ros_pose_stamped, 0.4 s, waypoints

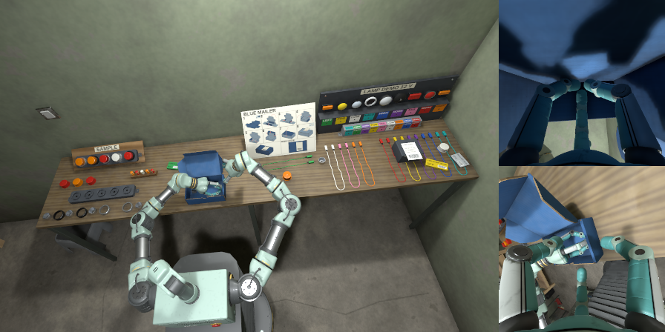R 614 -134 1027, 31 43 -85, -73 -46 -50, 66, tips 0 -41 147, 35 20 146, -35 21 147. L 613 -54 870, 5 -75 -66, 88 34 -32, 9, tips 0 13 146, 10 -5 146, -11 -7 147. Base. Camera -159 -321 2238, 55 5 -83, -6 -99 -10
right_pose: {position: {x: 0.6145, y: -0.1341, z: 1.0267}, orientation: {x: -0.854, y: 0.441, z: -0.038, w: 0.274}}
right_gripper: {position: 0.0657}
right_thumb: {thumb_x: 0.0000, thumb_y: -0.0413, thumb_z: 0.1465}
right_index: {index_x: 0.0351, index_y: 0.0202, index_z: 0.1464}
right_middle: {middle_x: -0.0353, middle_y: 0.0205, middle_z: 0.1466}
left_pose: {position: {x: 0.6131, y: -0.0545, z: 0.8697}, orientation: {x: 0.459, y: 0.786, z: -0.342, w: 0.233}}
left_gripper: {position: 0.0085}
left_thumb: {thumb_x: 0.0000, thumb_y: 0.0127, thumb_z: 0.1459}
left_index: {index_x: 0.0099, index_y: -0.0054, index_z: 0.1457}
left_middle: {middle_x: -0.0110, middle_y: -0.0065, middle_z: 0.1467}
base: {forward: 0.0000, left: 0.0000, turn_left: 0.000}

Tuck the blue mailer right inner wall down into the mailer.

right_pose: {position: {x: 0.6164, y: -0.1356, z: 1.0244}, orientation: {x: -0.844, y: 0.463, z: -0.034, w: 0.267}}
right_gripper: {position: 0.0712}
right_thumb: {thumb_x: 0.0000, thumb_y: -0.0452, thumb_z: 0.1465}
right_index: {index_x: 0.0391, index_y: 0.0222, index_z: 0.1464}
right_middle: {middle_x: -0.0383, middle_y: 0.0225, middle_z: 0.1466}
left_pose: {position: {x: 0.6128, y: -0.0529, z: 0.8576}, orientation: {x: 0.466, y: 0.798, z: -0.317, w: 0.213}}
left_gripper: {position: 0.0117}
left_thumb: {thumb_x: 0.0000, thumb_y: 0.0138, thumb_z: 0.1469}
left_index: {index_x: 0.0179, index_y: -0.0043, index_z: 0.1487}
left_middle: {middle_x: -0.0080, middle_y: -0.0046, middle_z: 0.1457}
base: {forward: -0.0004, left: 0.0004, turn_left: 0.000}
